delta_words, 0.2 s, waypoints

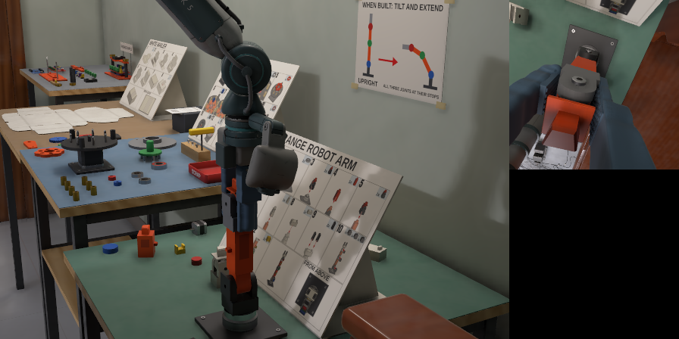R -13 367 984, 0 100 1, 46 1 -89, 37. Base. Camera 567, 0 27 96, 100 0 0

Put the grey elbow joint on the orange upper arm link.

R up 1 tipaway 0 open 12 B500500500
